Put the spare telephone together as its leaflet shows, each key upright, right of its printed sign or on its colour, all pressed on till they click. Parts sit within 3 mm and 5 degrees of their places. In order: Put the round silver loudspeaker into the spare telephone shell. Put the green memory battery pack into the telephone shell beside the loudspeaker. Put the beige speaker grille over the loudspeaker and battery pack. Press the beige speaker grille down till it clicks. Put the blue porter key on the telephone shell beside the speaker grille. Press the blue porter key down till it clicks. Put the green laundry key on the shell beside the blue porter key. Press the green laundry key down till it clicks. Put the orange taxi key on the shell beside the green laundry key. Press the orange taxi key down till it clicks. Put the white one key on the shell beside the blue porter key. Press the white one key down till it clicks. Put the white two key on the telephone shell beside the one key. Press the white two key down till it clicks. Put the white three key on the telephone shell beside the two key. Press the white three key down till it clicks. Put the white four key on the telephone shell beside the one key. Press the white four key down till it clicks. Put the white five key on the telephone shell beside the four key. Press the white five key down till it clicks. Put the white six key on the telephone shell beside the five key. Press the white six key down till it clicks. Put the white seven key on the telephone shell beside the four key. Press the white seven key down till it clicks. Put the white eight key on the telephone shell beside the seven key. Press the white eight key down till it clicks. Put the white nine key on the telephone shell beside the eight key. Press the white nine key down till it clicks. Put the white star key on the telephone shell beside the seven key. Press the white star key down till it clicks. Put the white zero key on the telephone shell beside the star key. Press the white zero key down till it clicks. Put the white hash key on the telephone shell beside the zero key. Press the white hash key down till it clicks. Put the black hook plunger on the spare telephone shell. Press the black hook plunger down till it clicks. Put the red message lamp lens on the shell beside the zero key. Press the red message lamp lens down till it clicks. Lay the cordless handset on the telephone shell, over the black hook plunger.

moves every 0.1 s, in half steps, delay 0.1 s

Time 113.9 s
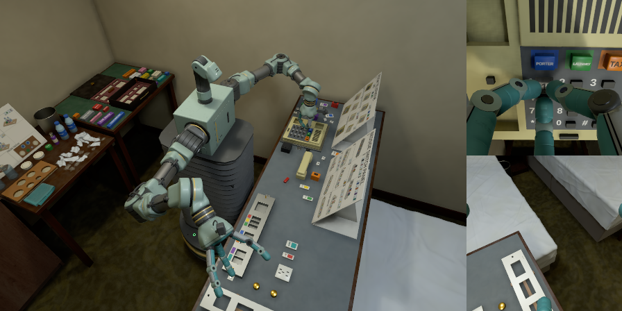C546 R493686329551549429415544470142t500418647i571541647m429541647e414701395 L590779576500600500510500401005t500510647i509494647m490494647e557715638

L499522502t500495500i495503500m505503500
L499522502t500496498i495503497m504503497
Lt500492496i490506494m510506494
L499496502t500490494i487508492m513507492
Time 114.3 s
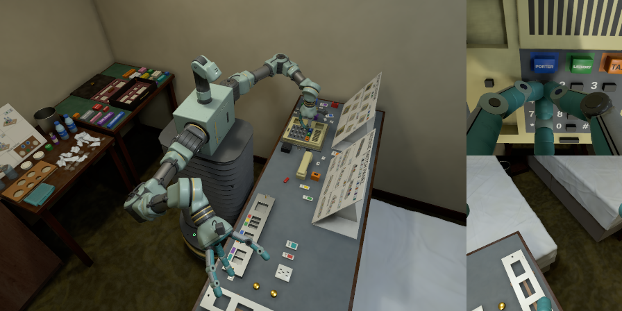C546 R493686329551549429415544470142t500418647i571541647m429541647e414701395 L591780576501600500510500401000t500507647i507495647m493496647e557716637

L498464503m512507494
L498454503t500491496
L498458503
hold
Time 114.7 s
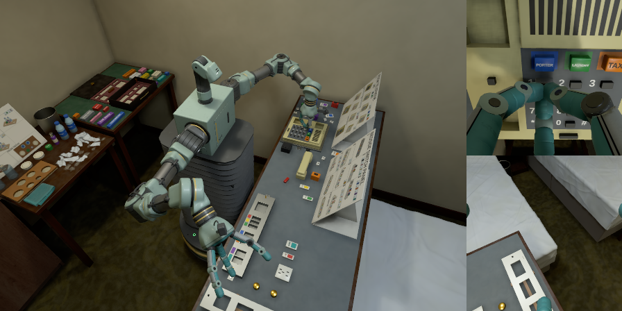C546 R494686329551549429415543470142t500418647i571541647m429541647e414701395 L591777576500600500510500401000t500506647i506496647m494496647e557714637

hold
hold
hold
Lt500492496i490507494m510506494
